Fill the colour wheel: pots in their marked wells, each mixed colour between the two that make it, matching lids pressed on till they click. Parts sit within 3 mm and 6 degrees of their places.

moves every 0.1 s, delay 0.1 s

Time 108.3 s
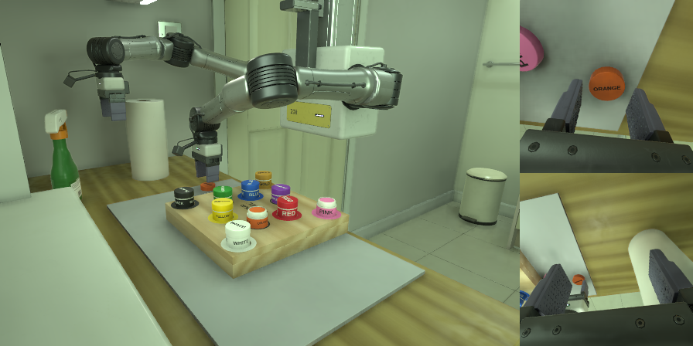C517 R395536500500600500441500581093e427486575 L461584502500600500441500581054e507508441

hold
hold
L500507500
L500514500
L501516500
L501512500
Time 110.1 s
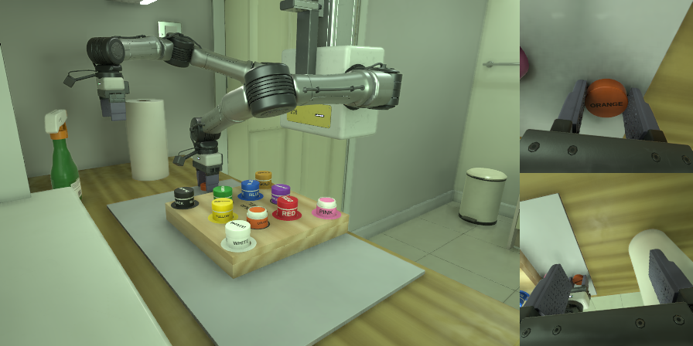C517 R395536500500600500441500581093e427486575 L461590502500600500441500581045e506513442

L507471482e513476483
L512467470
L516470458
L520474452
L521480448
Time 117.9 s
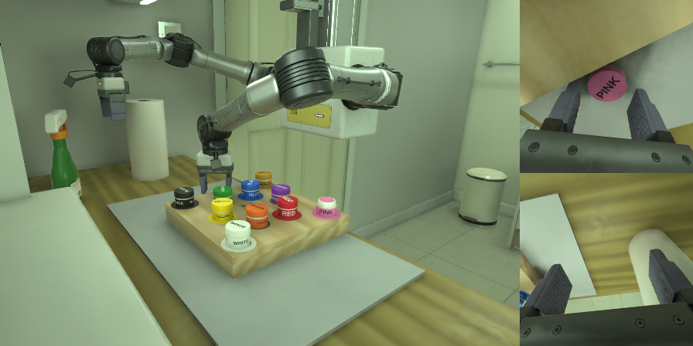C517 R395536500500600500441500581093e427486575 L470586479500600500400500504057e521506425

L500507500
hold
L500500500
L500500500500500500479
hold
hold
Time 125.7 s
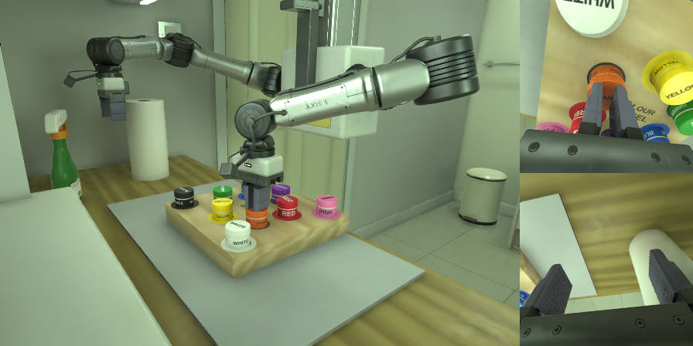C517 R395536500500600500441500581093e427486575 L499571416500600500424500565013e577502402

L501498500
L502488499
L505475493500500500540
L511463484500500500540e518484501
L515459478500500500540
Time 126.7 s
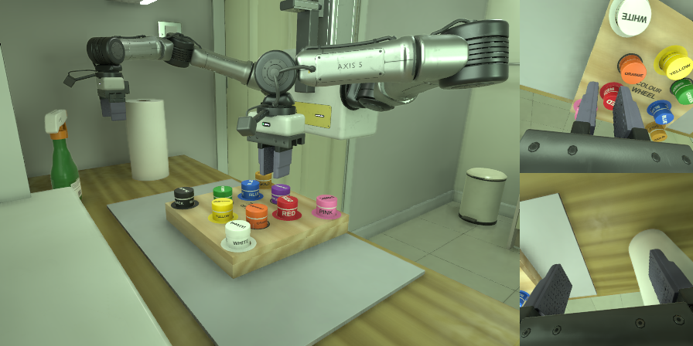C517 R395536500500600500441500581093e427486575 L508548405500600500424500565026e590496403

L501499499500500500540
L499500500500500500540
L500500500500500500540
L500500500500500500532
hold
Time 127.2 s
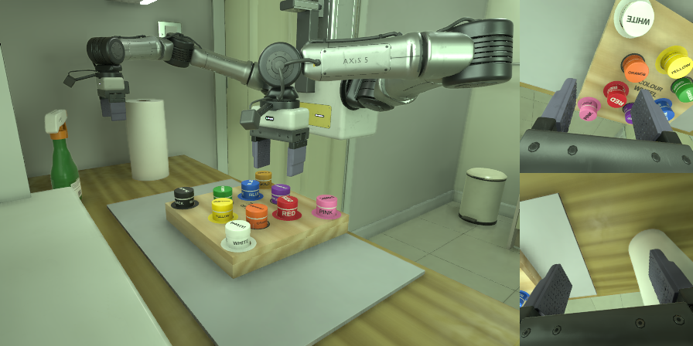C517 R395536500500600500441500581093e427486575 L509546404500600500424499565071e591496403

hold
hold
hold
hold
hold
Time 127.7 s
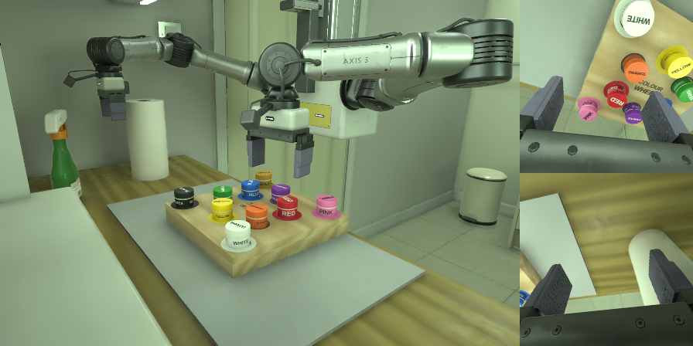C517 R395536500500600500441500581093e427486575 L509546404500600500424499565094e591496403

hold
hold
hold
hold
hold
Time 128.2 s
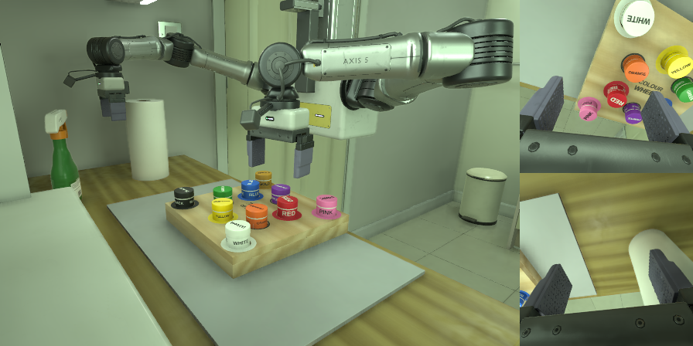C517 R395536500500600500441500581093e427486575 L509546404500600500424499565094e591496403

done
